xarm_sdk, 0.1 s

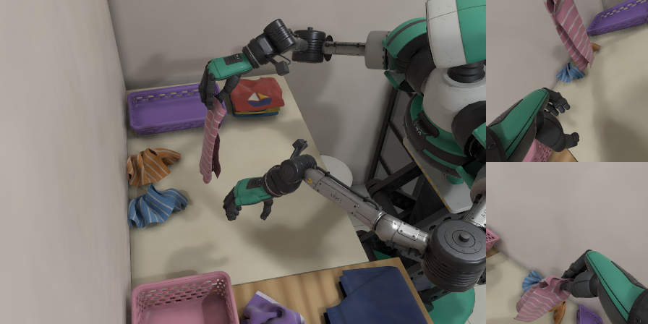R 627 -125 1092, 36 3 -93, 93 5 36, 0, tips 10 42 125, 19 53 126, 3 54 128, -13 47 122, -28 49 109. L 574 69 905, 1 0 -100, -86 51 -1, 50, tips 15 -15 124, 21 -79 125, 4 -79 125, -13 -80 122, -28 -82 110. Base. Camera 739 776 1772, -15 -70 -69, -98 20 0
right.set_servo_cartesian([627.0, -125.3, 1092.1, 158.9, -0.6, 93.6])
right.set_gripper_position(0)
right.move_thumb(10.1, 41.7, 124.8)
right.move_index(19.1, 52.8, 126.1)
right.move_middle(2.6, 53.7, 127.6)
right.move_ring(-12.9, 47.1, 121.9)
right.move_little(-27.6, 49.0, 109.4)
left.set_servo_cartesian([574.0, 68.6, 905.5, -179.6, 0.0, -120.8])
left.set_gripper_position(438)
left.move_thumb(15.2, -14.6, 124.2)
left.move_index(20.7, -78.8, 125.2)
left.move_middle(4.3, -79.3, 125.1)
left.move_ring(-12.8, -80.4, 121.8)
left.move_little(-27.6, -82.1, 109.6)
base.move(0.0, 0.0, 0.0)

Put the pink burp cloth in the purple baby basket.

right.set_servo_cartesian([626.6, -134.3, 1093.7, 158.5, -0.4, 93.6])
right.move_thumb(17.6, 68.0, 113.9)
right.move_index(20.0, 36.4, 119.9)
right.move_middle(4.4, 42.8, 122.2)
right.move_ring(-12.9, 47.0, 121.9)
right.move_little(-27.6, 49.3, 109.3)
left.set_servo_cartesian([574.1, 68.6, 905.4, -179.6, 0.0, -120.8])
left.move_thumb(15.3, -14.3, 124.3)
left.move_index(20.7, -78.7, 125.9)
left.move_middle(4.3, -79.2, 125.1)
left.move_ring(-12.9, -80.9, 121.8)
left.move_little(-27.6, -82.3, 109.5)
